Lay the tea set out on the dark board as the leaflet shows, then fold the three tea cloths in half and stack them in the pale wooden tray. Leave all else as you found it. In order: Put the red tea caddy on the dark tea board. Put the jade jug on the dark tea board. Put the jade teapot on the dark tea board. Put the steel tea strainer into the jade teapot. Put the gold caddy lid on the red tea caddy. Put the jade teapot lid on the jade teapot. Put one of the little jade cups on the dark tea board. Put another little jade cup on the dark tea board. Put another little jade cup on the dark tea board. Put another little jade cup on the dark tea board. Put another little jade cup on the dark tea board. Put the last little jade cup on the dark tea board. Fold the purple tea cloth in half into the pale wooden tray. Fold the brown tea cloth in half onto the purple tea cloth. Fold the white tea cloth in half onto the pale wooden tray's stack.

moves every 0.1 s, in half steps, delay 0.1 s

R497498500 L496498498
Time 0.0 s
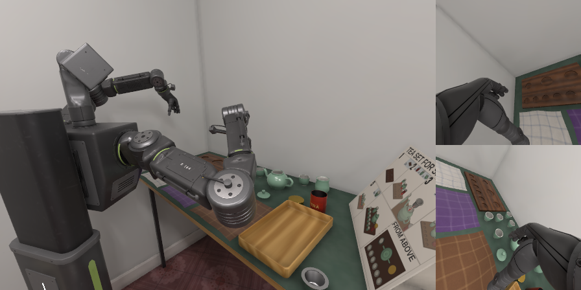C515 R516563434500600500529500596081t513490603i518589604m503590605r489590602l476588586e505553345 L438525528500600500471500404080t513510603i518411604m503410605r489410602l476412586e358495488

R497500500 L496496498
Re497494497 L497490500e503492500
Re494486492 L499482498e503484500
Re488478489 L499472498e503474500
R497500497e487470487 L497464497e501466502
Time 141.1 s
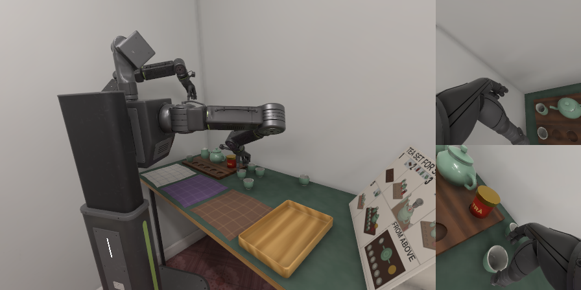C515 R526603509500600500555500584066t512500605i520579605m505579605r492534555l482532550e545527428 L460509567500600500470500404080t513510603i518411604m503410605r489410602l476412586e379478527

R496524498
R496528498
R496528498
R496524498e499502521
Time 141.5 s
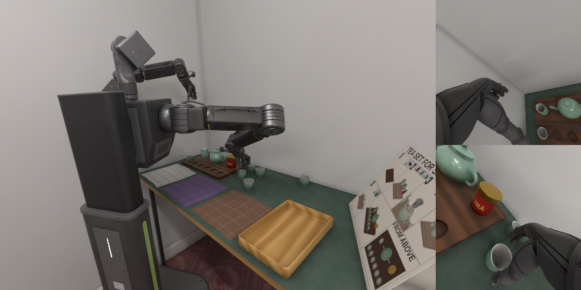C515 R526606509500600500555500583066t512500605i520579605m505579605r492534555l482532550e545528430 L460509567500600500470500404080t513510603i518411604m503410605r489410602l476412586e379478527

R496518498
R496512498
hold
hold
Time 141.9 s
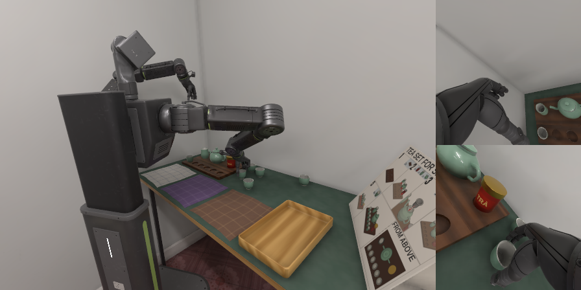C515 R526610509500600500555500583066t512500605i520579605m505579605r492534555l482532550e545528433 L460509567500600500470500404080t513510603i518411604m503410605r489410602l476412586e379478527

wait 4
R497498500
hold
hold
R497498500t500504500i500495500m500495500
hold
Rt500504500i500495500m500495500
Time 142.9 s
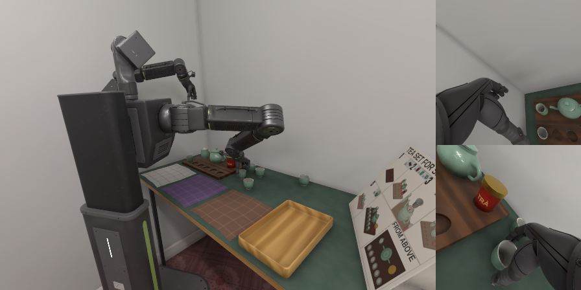C515 R526610509500600500555500583065t513500605i520577605m505578606r492534555l482532550e545528433 L460509567500600500470500404080t513510603i518411604m503410605r489410602l476412586e379478527

Rt500504500i500495500m500495500
Rt500504500i500495500m500495500
Rt500504500i500495500m500495500
Rt500504500i500495500m500495500
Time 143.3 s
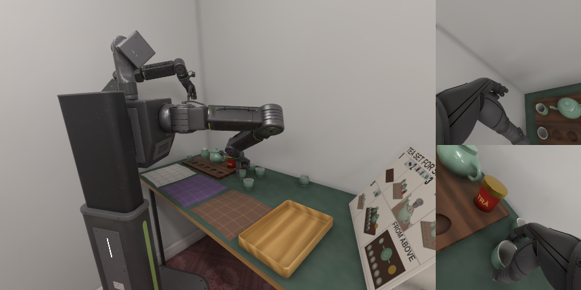C515 R525610510500600500555500583053t513506605i520570605m505571606r492534555l482532550e545528433 L460509567500600500470500404080t513510603i518411604m503410605r489410602l476412586e379478527

Rt500504500i500495500m500495500
Rt500504500i500495500m500494500
Rt500504500i500495500m500494500
Rt500501500i500499500m500499500
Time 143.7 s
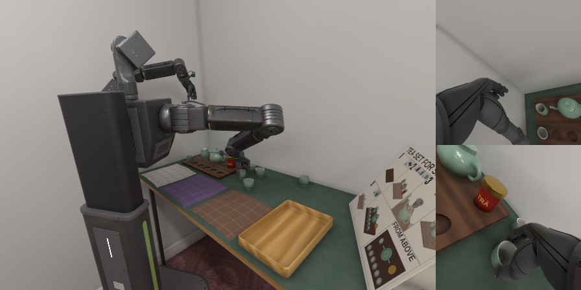C515 R525610510500600500555500583043t513509605i520565605m505565606r492534555l482532550e545528433 L460509567500600500470500404080t513510603i518411604m503410605r489410602l476412586e379478527

Rt500506500i500498500m500498499r500500499
Rt501512499i499496499m500496498r500500497l500500498
Rl501500498
Rt501512499i499494499m500494499
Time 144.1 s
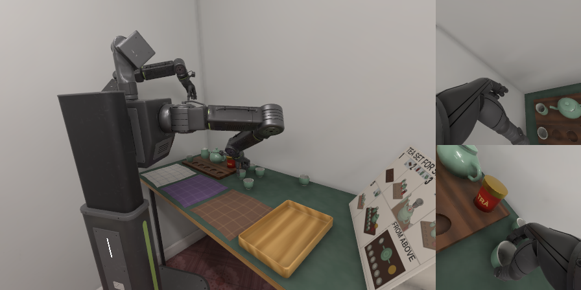C515 R525610510500600500555500583041t513510605i520564605m505564605r492534554l482533549e545528433 L460509567500600500470500404080t513510603i518411604m503410605r489410602l476412586e379478527

Rm500494499r500500498l501501498
Rr500500498
Rr500500498l500500498
Rr500500498l500500498
hold
Rr499500498l500500498
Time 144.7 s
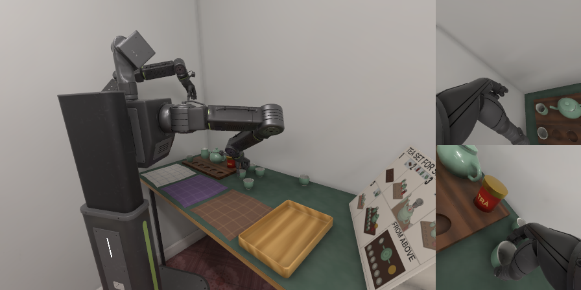C515 R525610510500600500555500583041t513510605i520564605m505564605r492534550l483533545e545528433 L460509567500600500470500404080t513510603i518411604m503410605r489410602l476412586e379478527

R496486498
R496472498
R496452498t500512498r500501499l500501499
R492436499
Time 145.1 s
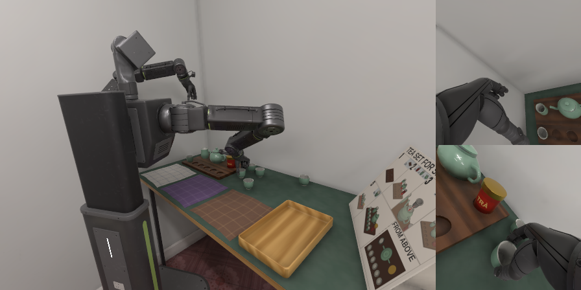C515 R525607509500600500555500583041t513511605i520564605m505564605r492534548l482533544e545527431 L460509567500600500470500404080t513510603i518411604m503410605r489410602l476412586e379478527

R465438508
R435448515500498500500
R408470524500496500500
R393486531500494500500r500501499l500501499e494498599
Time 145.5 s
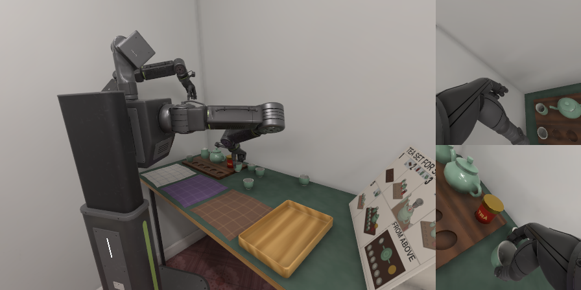C515 R519599511500600500555500584041t512511604i520564605m505564605r492534548l482534543e545526432 L460509567500600500470500404080t513510603i518411604m503410605r489410602l476412586e379478527

R390498539500494500500
R391500547500494500500
R397500557500492500500
R404500566500490500500
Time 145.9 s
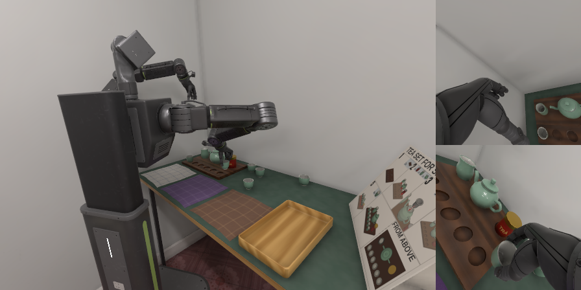C515 R502598519500600500552500585041t512511604i520564605m505564605r492535547l482535542e544526450 L460509567500600500471500404080t513510603i518411604m503410605r489410602l476412586e379478527

R410500577500490500500e452504615
R413500580500490500500e443500613
R416500583500492500500e434484612
R416498583503492500500e428484604
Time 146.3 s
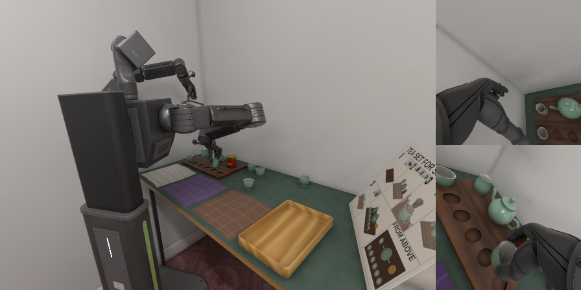C515 R487599532500600499547500588041t512511604i520564605m505564605r492535547l482535542e536528470 L460509567500600500471500404080t513510603i518411604m503410605r489410602l476412586e379478527

R417498585503492500500e425492594
R418498583503492500500e424504581
R418498583501492502500e425506573
R418500583501492502500e423508567
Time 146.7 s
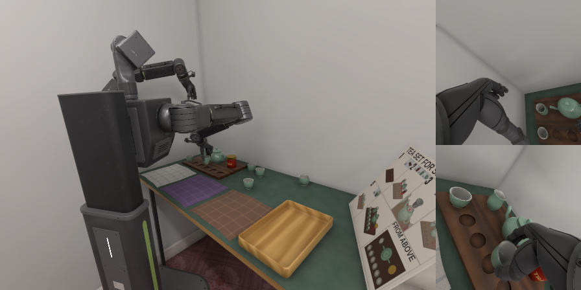C515 R474599547500600500543500590041t512511604i520564605m505564605r492535547l482535542e525526486 L459509567500600500470500404080t513510603i518411604m503410605r489410602l476412586e379478527

R418500583500492500500
R420500582502492499500
R429506572503492500500
R442514559503494500500
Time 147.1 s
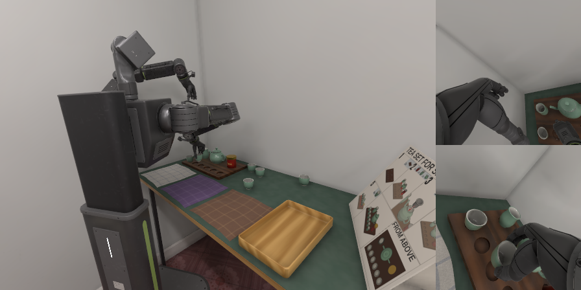C515 R461599561501600499539501592041t512511604i520564605m505564605r492535547l482535542e511528498 L459509567500600500471500404080t513510603i518411604m503410605r489410602l476412586e379478527

R463524536
R483528517
R497520505
hold
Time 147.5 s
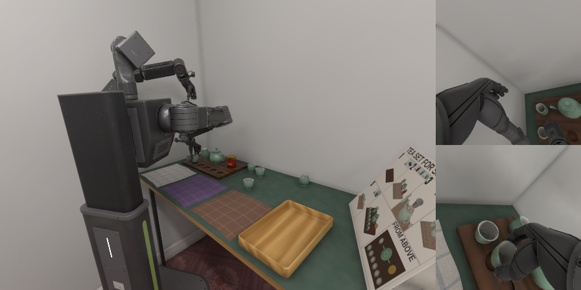C515 R455603567501600500538500593041t512511604i520564605m505564605r492535547l482535542e503531502 L459509567500600500470500404080t513510603i518411604m503410605r489410602l476412586e379478527

hold
R500500497
hold
hold
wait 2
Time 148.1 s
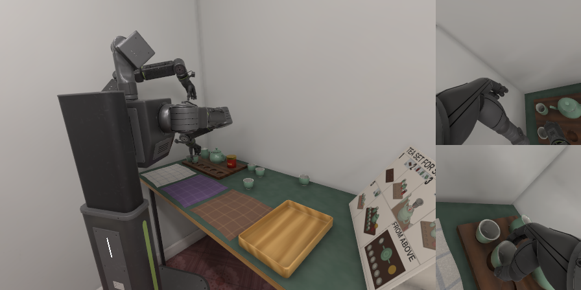C515 R455604567500600500537500593041t512511604i520564605m505564605r492535547l482535542e502533502 L459509567500600500470500404080t513510603i518411604m503410605r489410602l476412586e379478527

R502498499
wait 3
R500500497
R500504497
R499508496e494500502
R501510494500498500500
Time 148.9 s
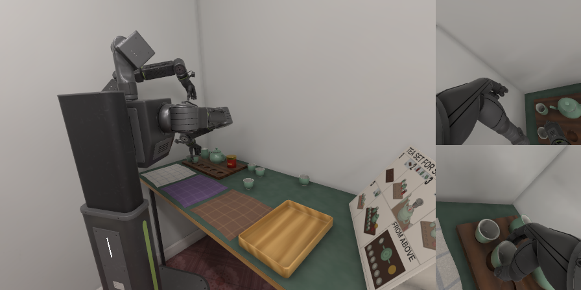C515 R455605567500600500537500593041t512511604i520564605m505564605r492535547l482535542e502533502 L459509567500600500470500404080t513510603i518411604m503410605r489410602l476412586e379478527

R499512493
R499510496
R499508496
R499504498
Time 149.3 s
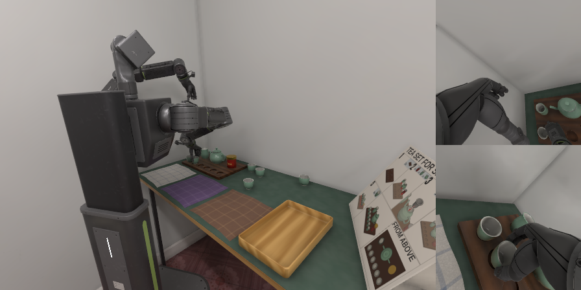C515 R455607567500600500537500593041t512511604i520564605m505564605r492535547l482535542e502533502 L459509567500600500470500404080t513510603i518411604m503410605r489410602l476412586e379478527

R500504497
R499504498
R500504497
R499504498
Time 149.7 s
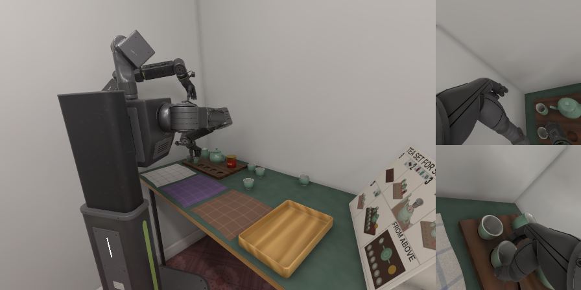C515 R455608567500600500537500593041t512511604i520564605m505564605r492535547l482535542e502534502 L459509567500600500470500404080t513510603i518411604m503410605r489410602l476412586e379478527

R502504499
R499504498
R500506497
R499498498
hold
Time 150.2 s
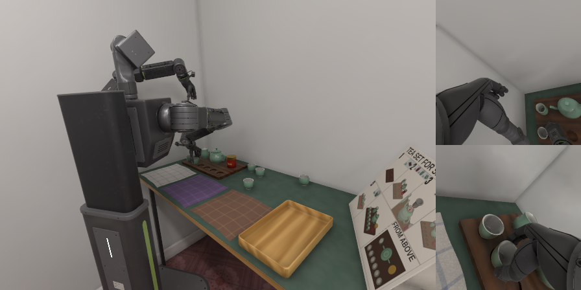C515 R455608567500600500537500593040t512511604i520564605m505564605r492535547l482535542e502534502 L459509567500600500470500404080t513510603i518411604m503410605r489410602l476412586e379478527

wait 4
Rt501510499i500495499r500501500
Rt501504500i500498500m500497500
Rt500499500i500501500m500501500r500499500
Rr500499500
R500500497t500499500i500502500m500502500
Rt500498500i500502500m500502500
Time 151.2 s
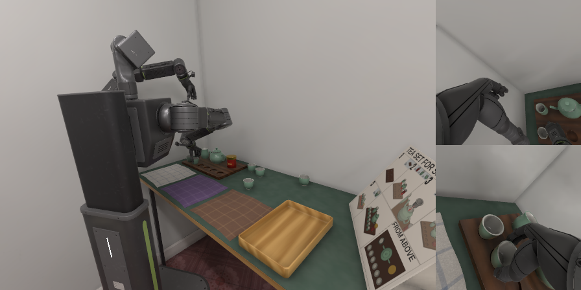C515 R455608567500600500537500593045t512509604i520566605m505566606r492535547l482535542e502534502 L459509567500600500470500404080t513510603i518411604m503410605r489410602l476412586e379478527

Rt500496500i500504500m500504500
Rt500491500i500510500m500510500r500500502l501498502
Rt500493500i500511500m500510500r500499505l500498504
Rr500499504
Ri500503500l500499505
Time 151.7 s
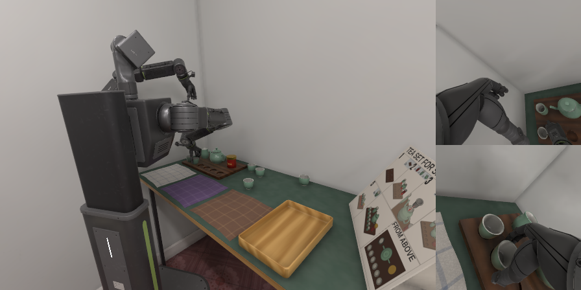C515 R455608567500600500537500593062t512501604i520576605m505576606r492534550l482533545e502534502 L459509567500600500470500404080t513510603i518411604m503410605r489410602l476412586e379478527

Rr500501503
Rr500500503
Rr500500503
Rl500500501
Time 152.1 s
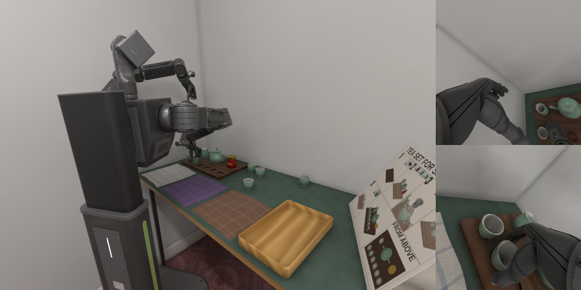C515 R455608567500600500537500593065t512500604i520578605m505577606r492534554l482532549e502534502 L459509567500600500470500404080t513510603i518411604m503410605r489410602l476412586e379478527

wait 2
R499486498i500501500m500501500r500500501
R499472498
R502452496
R507440489
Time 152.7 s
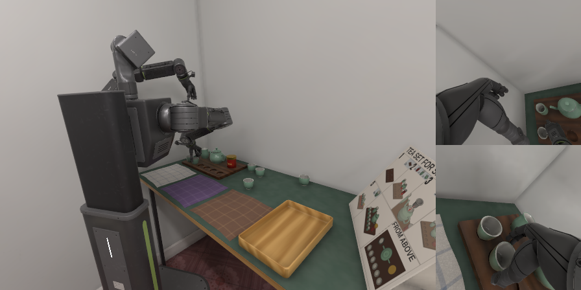C515 R455606567500600500537500593065t512500604i520578606m505578606r492534556l482532550e502533502 L459509567500600500470500404080t513510603i518411604m503410605r489410602l476412586e379478527

R528446469500504500500
R552460444500506500500e564466468
R571478426500508500500e574470457
R579490416498508501500e573464453
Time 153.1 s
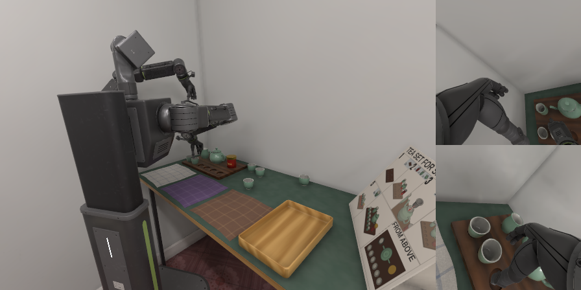C515 R462597559500600501539499592065t512500604i520578606m505578606r492534556l482532550e512527497 L459509567500600500470500404080t513510603i518411604m503410605r489410602l476412586e379478527

R579496414498510501500e573464447
R581498412498510501500e571472441
R581500412497510500500
R581500412497510500500
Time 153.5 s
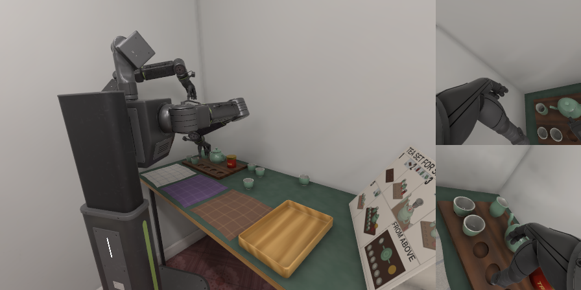C515 R473597547499600501543499590065t512500604i520578606m505578606r492534556l482532550e521523490 L459509567500600500470500404080t513510603i518411604m503410605r489410602l476412586e379478527

R581500412497510500500
R581498412499510498500
R581498412499510498500e563496406
R581500412499510498500e558504395
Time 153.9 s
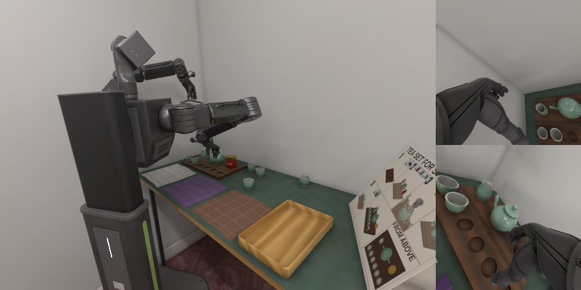C515 R487597532500600501548499588065t512500604i520578606m505578606r492534556l482532550e533522476 L460509567500600500470500404080t513510603i518411604m503410605r489410602l476412586e379478527

R582500414498510501500e553504386
R587500420498512501500
R594500438500512500500
R602500457499510498500
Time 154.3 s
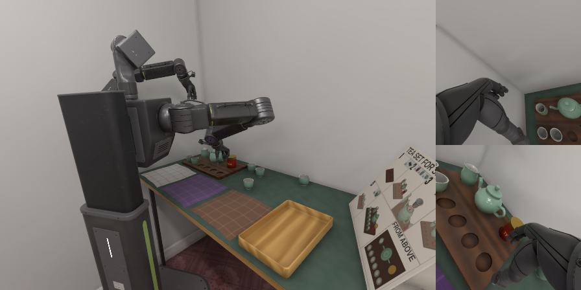C515 R501597519499600501553500585065t512500604i520578606m505578606r492534556l482532550e542522457 L460509567500600500470500404080t513510603i518411604m503410605r489410602l476412586e379478527

R607500484499510498500
R607500510499508498500
R605502535500508500500
R602502551500506500500
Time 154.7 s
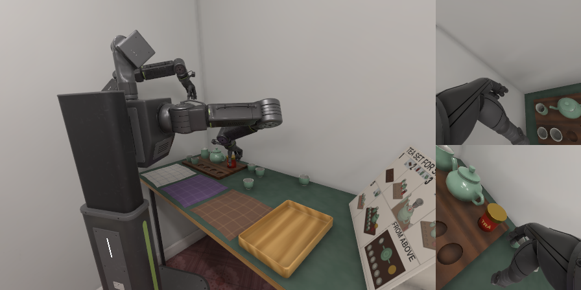C515 R519597516499600500558500582065t512500604i520578606m505578606r492534556l482532550e545523440 L460509567500600500470500404080t513510603i518411604m503410605r489410602l476412586e379478527

R598502559502506499500
R594502560502508499500
R584506555
R570514546502506499500
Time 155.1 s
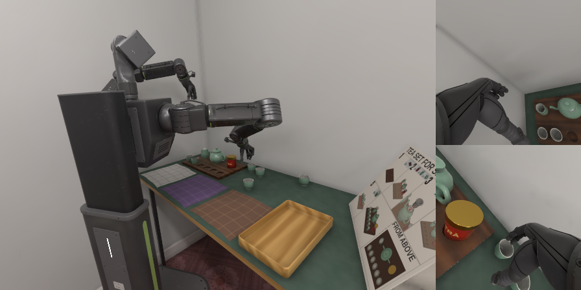C515 R537598526499600500561501579065t512500604i520578606m505578606r492534556l482532550e545522442 L460509567500600500470500404080t513510603i518411604m503410605r489410602l476412586e379478527

R543522530
R520526515
R504520505
hold
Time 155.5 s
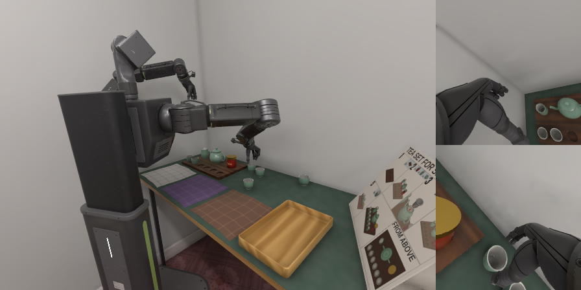C515 R543602530499600500562501578065t512500604i520578606m505578606r492534556l482532550e545524445 L460509567500600500470500404080t513510603i518411604m503410605r489410602l476412586e379478527

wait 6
R497498500
hold
hold
R496500498
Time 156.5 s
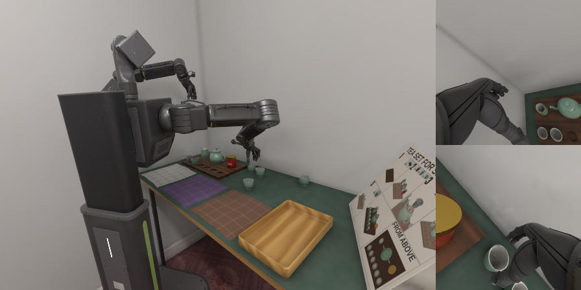C515 R543603530499600500562500578065t512500604i520578606m505578606r492534556l482532550e545524446 L460509567500600500470500404080t513510603i518411604m503410605r489410602l476412586e379478527

R496504498e499494511
R496510498499500498500e498498510
R497514500e497502513
R497520500e497506513
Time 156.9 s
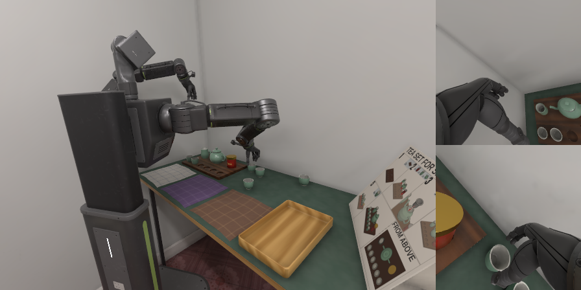C515 R543604530500600500562500578065t512500604i520578606m505578606r492534556l482532550e544524447 L460509567500600500470500404080t513510603i518411604m503410605r489410602l476412586e379478527

R497524500e495508519
R497524500
R497522500
R499516498
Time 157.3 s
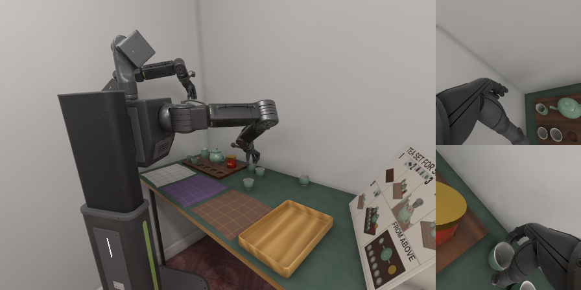C515 R543608531500600500563501578065t512500604i520578606m505578606r492534556l482532550e544525449 L460509567500600500470500404080t513510603i518411604m503410605r489410602l476412586e379478527

R499510498
R497506497
hold
hold
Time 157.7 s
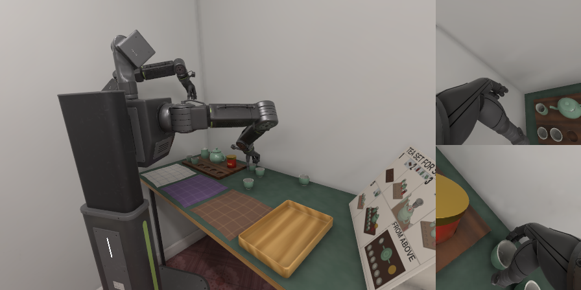C515 R543610530500600500562500578065t512500604i520578606m505578606r492534556l482532550e544526450 L460509567500600500470500404080t513510603i518411604m503410605r489410602l476412586e378478528

hold
Rt500504501i500498500m500498500
Rt500506501i500496500m500495500
Rt500505500i500496500
Ri500496500m500495500
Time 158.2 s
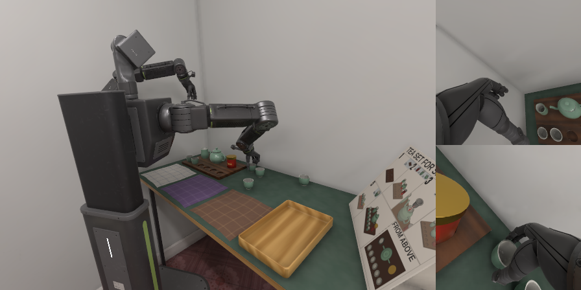C515 R543610530500600500562500578058t512504605i520576605m505575606r492534556l482532550e544526450 L460509567500600500470500404080t513510603i518411604m503410605r489410602l476412586e378478528

Rt500502500i500496500m500495500
Rt500504500i500496500m500495500
Ri500495500m500495500
Rt500503500i500495500m500494500
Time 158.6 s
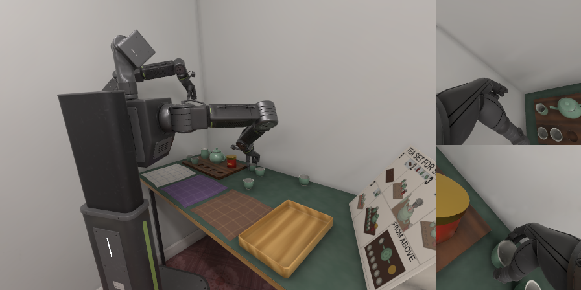C515 R543610530500600500562500578049t512508605i520571605m505569606r492534556l482532550e544526450 L460509567500600500470500404080t513510603i518411604m503410605r489410602l476412586e378478528

Rt500504500i500495500m500494500
Rt500504500i500495500m500494500
Rt500499500i500495500m500500499
Ri500494500
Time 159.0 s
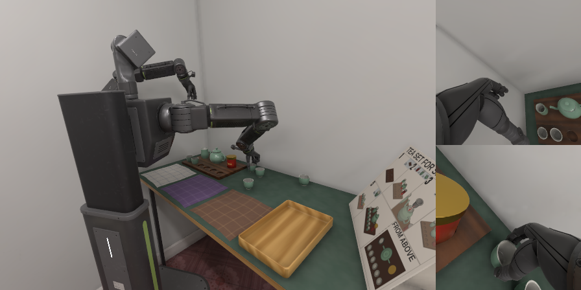C515 R543610530500600500562500578042t512510605i520565606m505565606r492534556l482532550e544526450 L460509567500600500470500404080t513510603i518411604m503410605r489410602l476412586e378478528

Rt500504500i500499500m500497499
Rt501511499i499498499m500494499r500500498l501501499
Rt501514498i499497499m500493499l501500498
Rr500500497l501500498
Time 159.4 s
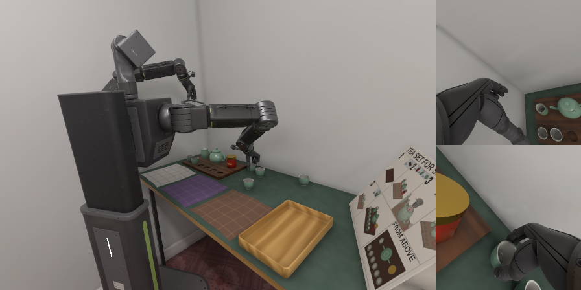C515 R543610530500600500562500578041t513511605i520564605m505564605r492534554l482533549e544526450 L460509567500600500470500404080t513510603i518411604m503410605r489410602l476412586e378478528

Ri500495500m500493499l501500498
Rt500511499i500495499r500500498l500500498
Rr500500498l500500498
Rr499500498l500500498
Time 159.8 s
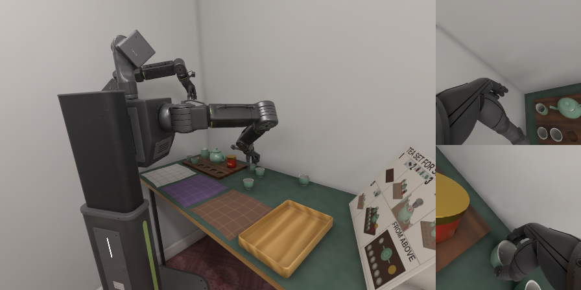C515 R543610530500600500562500578040t513511604i520564605m505564606r492534552l483533547e544526450 L460509567500600500470500404080t513510603i518411604m503410605r489410602l476412586e378478528

hold
R497492500r500500498l500501498
R497480500
R497462500
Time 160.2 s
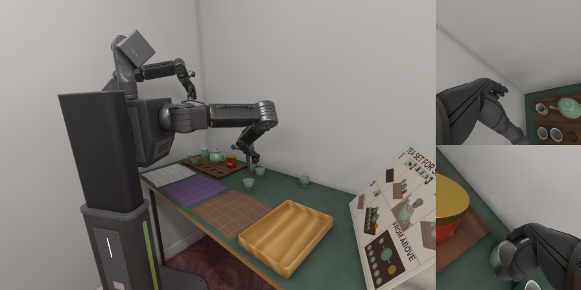C515 R543610531500600500562500578040t512511604i520563605m505564606r492534550l482533545e544526450 L460509567500600500470500404080t513510603i518411604m503410605r489410602l476412586e378478528

R497442497i499496500m500493498r500501498l500501499
R485432489
R464434473499498498500
R440448456499496498500
